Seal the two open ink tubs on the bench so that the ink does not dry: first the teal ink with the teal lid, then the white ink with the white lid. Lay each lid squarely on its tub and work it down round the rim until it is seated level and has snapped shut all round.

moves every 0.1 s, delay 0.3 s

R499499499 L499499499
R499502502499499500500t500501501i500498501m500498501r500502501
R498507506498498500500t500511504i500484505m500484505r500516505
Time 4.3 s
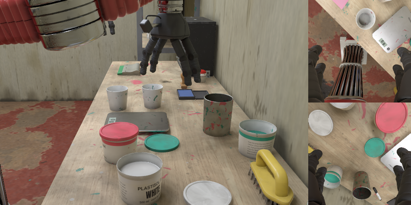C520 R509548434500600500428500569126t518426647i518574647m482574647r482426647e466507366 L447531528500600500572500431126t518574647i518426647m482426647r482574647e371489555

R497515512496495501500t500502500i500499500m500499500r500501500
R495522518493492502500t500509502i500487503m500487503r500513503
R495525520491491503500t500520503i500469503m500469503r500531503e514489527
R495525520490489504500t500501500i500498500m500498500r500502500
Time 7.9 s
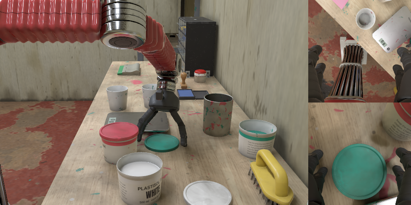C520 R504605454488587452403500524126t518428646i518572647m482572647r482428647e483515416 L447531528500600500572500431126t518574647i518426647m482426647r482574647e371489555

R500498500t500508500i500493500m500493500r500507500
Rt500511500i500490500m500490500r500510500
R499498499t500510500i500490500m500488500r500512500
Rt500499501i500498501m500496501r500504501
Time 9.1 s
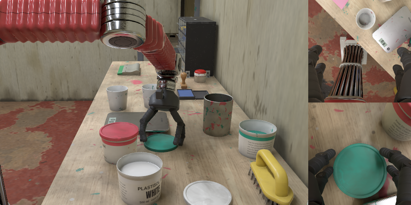C520 R504604455488587452403500524073t518452648i518541648m482560647r482440647e483514416 L447531528500600500572500431126t518574647i518426647m482426647r482574647e371489555

R499481499m500496499
R499469499500498500500r500505500
R500460499499496500500m500494500
R502457500499491500500r500506501
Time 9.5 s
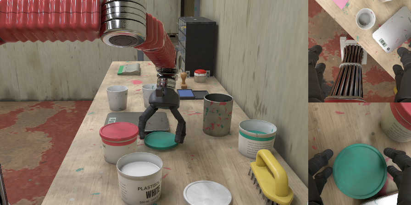C520 R504602455488587452403500524093t518444647i518553647m482561646r482439646e483514415 L447531528500600500572500431126t518574647i518426647m482426647r482574647e371489555

R504460499499486500500m500493501r500507501
R508465498498483500500
R512471497498482500500r500508501
R516476497498482500500m500492502r500509502e498488498
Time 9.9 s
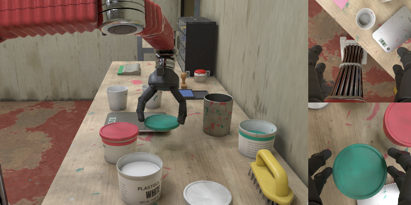C520 R505585455493587450401500514099t518443646i518557646m482560645r482439646e482507412 L447531528500600500572500431126t518574647i518426647m482426647r482574647e371489555

R518481497498482500500e498489498
R520485497499482500500m500491502r500510502e498492495
R521488496499482500500m500490502
R521492495499483499500r500510501
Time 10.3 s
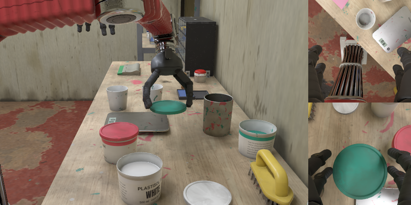C520 R512573453508585448401500484099t518443646i518557646m482560646r482440646e481500409 L447531528500600500572500431126t518574647i518426647m482426647r482574647e371489555

R521494496499483499500m500489502r500511501
R520496495499482499500
R520498495499482499500m500488501
R521498495499483499500m500487501r500512501
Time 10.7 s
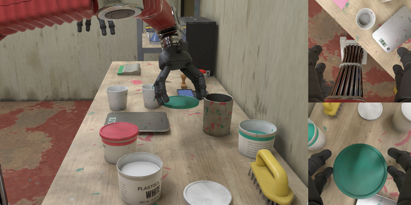C520 R522570452522584451409500458099t518443646i518557646m482560646r482440646e481499406 L447531528500600500572500431126t518574647i518426647m482426647r482574647e371489555

R521498496499483499500
R521499496499482499500m500486501
R521499495499482498500r500513502e499508486
R521498495500482498500m500486502r500514502
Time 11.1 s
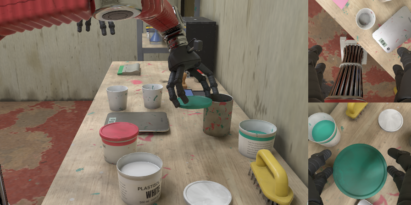C520 R532569450535583457423499436099t518443646i518557646m482560646r482440646e480499402 L447531528500600500572500431126t518574647i518426647m482426647r482574647e371489555

R521498495500483499500m500486502r500515502
R523498495500482499500m500485502
R523499495500482498500
R524500494499482498500m500484501r500516501
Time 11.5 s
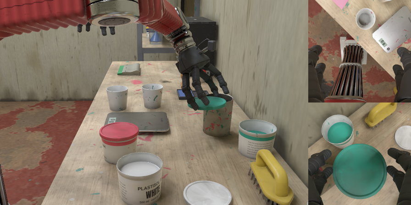C520 R542569449547582467443500418099t518443646i518557646m482560646r482440646e479502396 L447531528500600500572500431126t518574647i518426647m482426647r482574647e371489555

R525500494499483498500
R528502494500483499500m500483501r500517501
R529505494500483499500e498511490
R530510493500483499500r500518501
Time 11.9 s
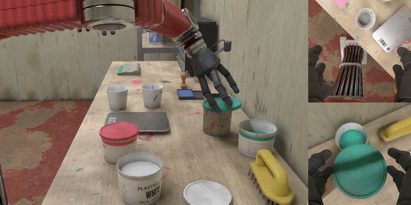C520 R551570447554581478463499407099t518443646i518557646m482560646r482440646e478503392 L447531528500600500572500431126t518574647i518426647m482426647r482574647e371489555

R527515494500485498500m500482501
R517516497501490498500
R507515498m500481501r500519501
R501508499500499500500
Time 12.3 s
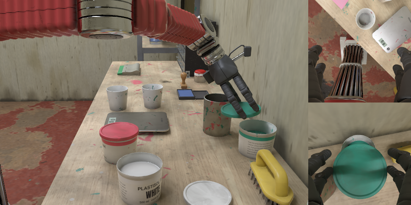C520 R564574445559580492487499401099t518443646i518557646m482560646r482440646e478507388 L447531528500600500572500431126t518574647i518426647m482426647r482574647e371489555

hold
R499498500m500480501r500520501
hold
R501498499r500521502
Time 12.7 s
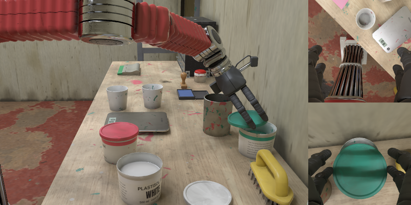C520 R568579445560580496494500400099t518443646i518557646m482560646r482440646e478510389 L447531528500600500572500431126t518574647i518426647m482426647r482574647e371489555

R508500499m500479501
R516501499r500522501
R515503499m500478501
R510505499
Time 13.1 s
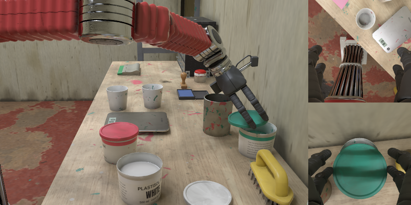C520 R568579444560580496494500400099t518443646i518557646m482559646r482440646e478510389 L447531528500600500572500431126t518574647i518426647m482426647r482574647e371489555

R505505499r500523501
R503505498m500477501
R502503499
R501501500r500524501
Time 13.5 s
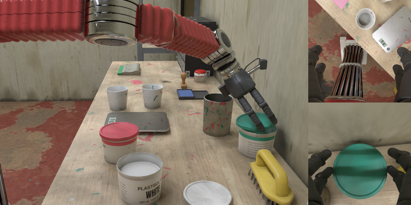C520 R574582444560580496494500400099t518443646i518557646m482559646r482441646e480511394 L447531528500600500572500431126t518574647i518426647m482426647r482574647e371489555

R502500500m500476500
R503500499500500501500r500525501
R503500499501500503500
R503500499501500504500m500475501
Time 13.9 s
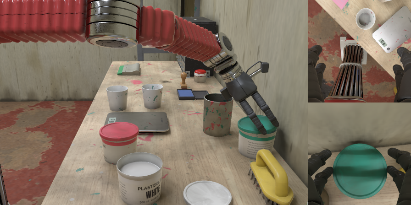C520 R575583444560580496494500400099t518443646i518557646m482559646r482441646e480512395 L447531528500600500572500431126t518574647i518426647m482426647r482574647e371489555

R503501499500500506500r500526501
R502501499500500506500
R501501499500500505500m500474501
R501501499500500503500r500527500
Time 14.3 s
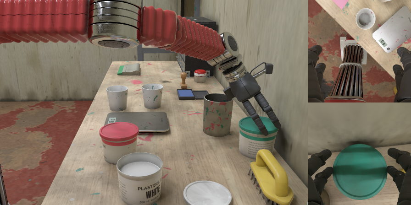C520 R577584444555584497494500400099t518443646i518557646m482559646r482440646e481512399 L447531528500600500572500431126t518574647i518426647m482426647r482574647e371489555

R500500500
R500499500501500501500m500473501r500528500
hold
R499498499500500500500m500472501
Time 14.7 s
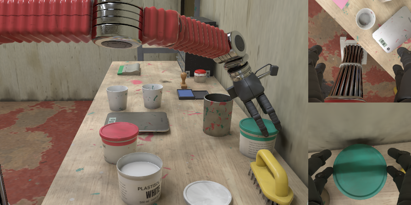C520 R577585444550586497494500400099t518443646i518557646m482559646r482441646e481513402 L447531528500600500572500431126t518574647i518426647m482426647r482574647e371489555

Rr500528500
Rm500471501
Rt500498500i500502500m500473502r500527501
Rt500494500i500506500m500477503r500523502
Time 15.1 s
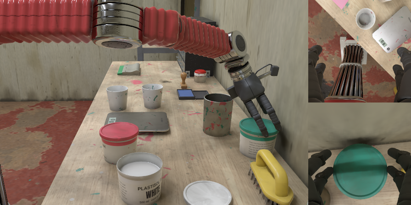C520 R577585444550587497494500400099t518443646i518557646m482560646r482441646e481513402 L447531528500600500572500431126t518574647i518426647m482426647r482574647e371489555

Rt500491500i500509500m500481504r500518504
Rt500489500i500511500m500486505r500513505
Rm500488505r500512505
Rm500490504r500510504
Rm500492503r500508503
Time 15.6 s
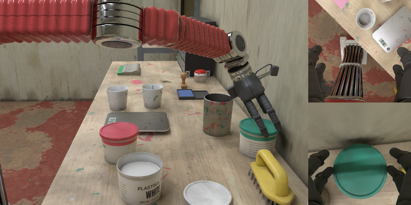C520 R577585444550587497494500400109t518438646i518562647m482560647r482441647e481513402 L447531528500600500572500431126t518574647i518426647m482426647r482574647e371489555

Rm500494502r500507502
Rm500496501r500505501
Rm500498500r500503501
Rm500500499r500501500
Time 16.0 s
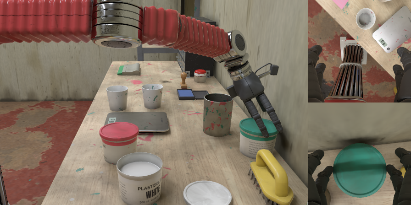C520 R577585444550587497494500400125t518430646i518570646m482560650r482439650e481513402 L447531528500600500572500431126t518574647i518426647m482426647r482574647e371489555

Rm500502499r500499500
Rm500503499r500498499
Rm500505499r500497499
Rm500507498r500494498
Rm500507497r500494497
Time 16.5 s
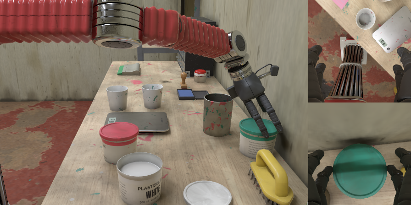C520 R577585444550587497494500400125t518430646i518570646m482562649r482438650e481513402 L447531528500600500572500431126t518574647i518426647m482426647r482574647e371489555

R500495500m500505498r500495498
R500491500
R499489499500500501500r500498499
R499490499
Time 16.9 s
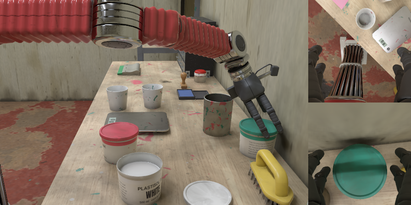C520 R577585444550587497494500400125t518430646i518570646m482569647r482432647e481513402 L447531528500600500572500431126t518574647i518426647m482426647r482574647e371489555

R499493499500500501500
hold
hold
hold
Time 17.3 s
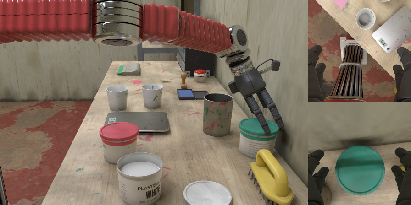C520 R577581444549587497494500400125t518430646i518570646m482570647r482430646e481512402 L447531528500600500572500431126t518574647i518426647m482426647r482574647e371489555

Rt500504500i500496500m500497500r500504500
Rt500508500i500493500m500493500r500508500
Rt500511500i500490500m500490500r500510500
Rt500510500i500489500m500489500r500511500
Rt500507500i500489500m500489500r500511500
Rt500505500i500489500m500489500r500511500
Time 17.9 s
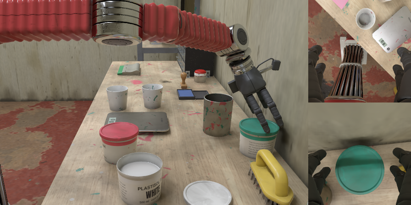C520 R577581444548587497494500400110t518437647i518563647m482563647r482438647e481512402 L447531528500600500572500431126t518574647i518426647m482426647r482574647e371489555

Rt500505500i500489500m500489500r500512500
Rt500506500i500495500m500490500r500505500
Rt500507500i500495500m500496500r500505500
Rt500508500i500496500m500497500r500503500
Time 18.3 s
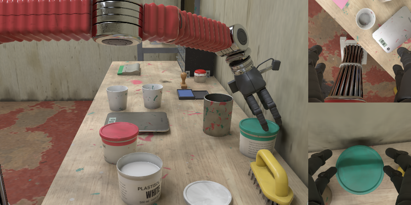C520 R577581444548587497494500400089t518446647i518550647m482550647r482451646e481512402 L447531528500600500572500431126t518574647i518426647m482426647r482574647e371489555

Rt500499500i500494500m500496500r500506500
Rt500503500i500487499m500487499r500513499
Rt500499500i500499500m500499500r500501500
Rt500504500r500497500
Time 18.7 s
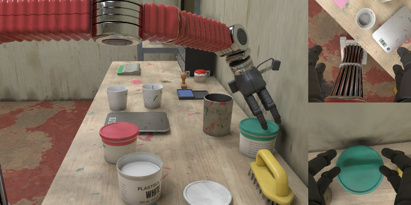C520 R577581444548587497494500400076t518453647i518546647m482545647r482455646e481512402 L447531528500600500572500431126t518574647i518426647m482426647r482574647e371489555

Rm500506500
hold
hold
hold
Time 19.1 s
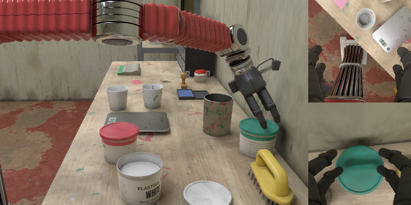C520 R577581444548587497494500400072t518454647i518542647m482542647r482458646e481512402 L447531528500600500572500431126t518574647i518426647m482426647r482574647e371489555

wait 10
R499500500
R499504500
R499508499
R500513499
R501517499
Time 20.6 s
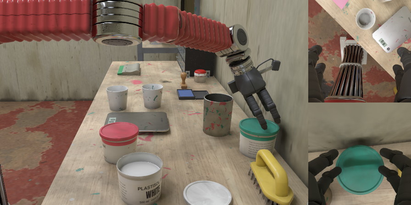C520 R577582444548587497494500400072t518456647i518543647m482544647r482456646e481512402 L447531528500600500572500431126t518574647i518426647m482426647r482574647e371489555

R501520498r500499501
R501521498
R501521497m500498502
R501516497m500498503r500498502
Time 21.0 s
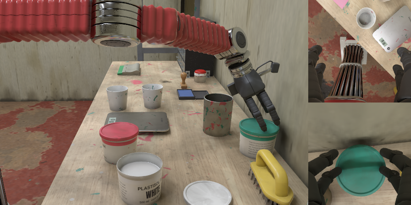C520 R577583445549587497494501400072t518456647i518543647m482545645r482457645e482513403 L446531528500600500572500431126t518574647i518426647m482426647r482574647e371489555

R500509497
R499502498m500498503r500498502
R499496498r500498502
R499494499500497499500
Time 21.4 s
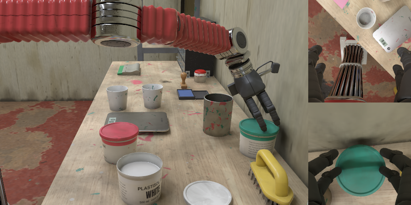C520 R577583444548587497494500400072t518456647i518543647m482544646r482456646e482513403 L446531528500600500572500431126t518574647i518426647m482426647r482574647e371489555

R499494500500492499500
R499496500501488500500m500501499r500501499
R499498500501487500500
R500499500500486500500r500501499
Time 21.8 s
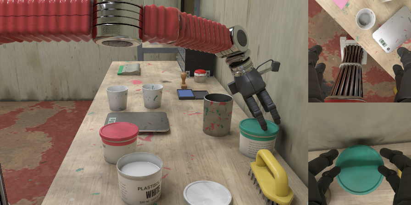C520 R577582444549587498497499400072t518456647i518543647m482543648r482454648e481512401 L447531528500600500572500431126t518574647i518426647m482426647r482574647e371489555

R499499500500487500500
R499498501500487499500
R499498500500487499500
R499501499500490500500
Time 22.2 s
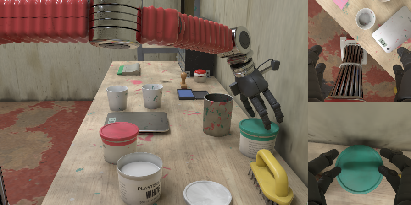C520 R577582445548588508517500401072t518456647i518543647m482544647r482456647e481513398 L447531528500600500572500431126t518574647i518426647m482426647r482574647e371489555

R500506500e500499502
R500510500500498500500e501500504
R501513501e500504505
R501518500500500501500e501508506
